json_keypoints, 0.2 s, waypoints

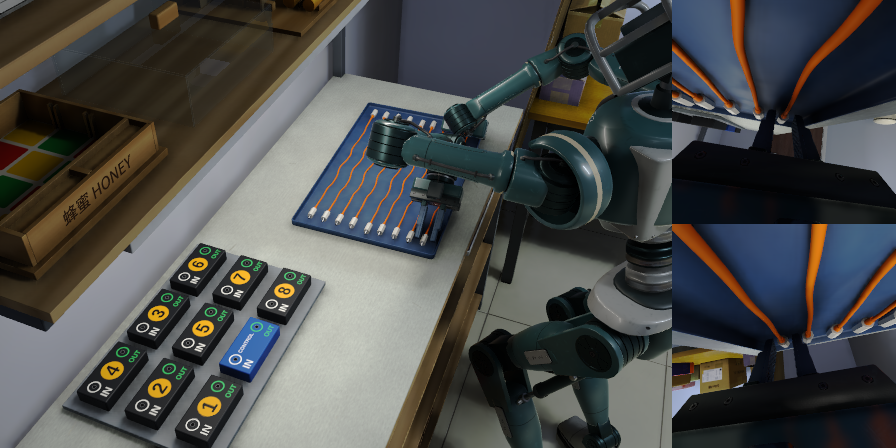R 549 -45 839, 45 -64 -63, 82 58 0, 24. L 282 316 839, -46 62 -64, -81 -59 0, 24. Base. Camera -594 1126 1882, 64 -41 -65, -55 -84 0
{"right": {"points": [495.5, 31.5, 914.8, 531.4, -57.4, 839.3, 567.1, -32.0, 839.2]}, "left": {"points": [336.7, 241.6, 915.7, 264.0, 303.0, 839.3, 299.3, 329.0, 839.2]}, "base": [0.0, 0.0, 0.000]}

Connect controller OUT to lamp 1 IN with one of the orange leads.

{"right": {"points": [496.5, 30.2, 911.0, 540.3, -50.9, 833.5, 556.7, -39.4, 833.2]}, "left": {"points": [336.9, 244.1, 911.5, 274.1, 311.0, 833.5, 290.2, 322.9, 833.2]}, "base": [-0.4, 0.1, 0.000]}
